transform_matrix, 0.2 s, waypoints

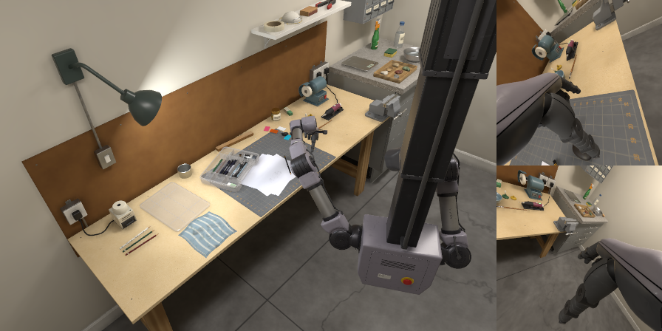R 508 -104 369, 0 0 -100, 100 0 0, 96, tips 15 -12 123, 26 105 124, 5 106 125, -16 106 122, -40 102 103. L 593 424 94, 0 0 -100, -100 0 0, 72, tips 15 12 123, 26 -105 125, 5 -44 74, -11 -40 66, -27 -37 60. Base. Camera -1060 240 1293, 74 26 -63, 27 -96 -7
right matrix: -0.001 1.000 0.000 0.508 1.000 0.001 0.000 -0.104 0.000 0.000 -1.000 0.369; gripper: 0.096; thumb: 0.015 -0.012 0.123; index: 0.026 0.105 0.124; middle: 0.005 0.106 0.125; ring: -0.016 0.106 0.122; little: -0.040 0.102 0.103
left matrix: 0.000 -1.000 0.000 0.593 -1.000 0.000 0.000 0.424 0.000 0.000 -1.000 0.094; gripper: 0.072; thumb: 0.015 0.012 0.123; index: 0.026 -0.105 0.125; middle: 0.005 -0.044 0.074; ring: -0.011 -0.040 0.066; little: -0.027 -0.037 0.060
base: 0.000 0.000 0.000

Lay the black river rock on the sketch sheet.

left matrix: -0.089 -0.996 0.000 0.590 -0.996 0.089 0.001 0.434 -0.001 0.000 -1.000 0.089; gripper: 0.062; thumb: 0.015 0.004 0.124; index: 0.025 -0.097 0.126
base: 0.000 0.000 -0.001
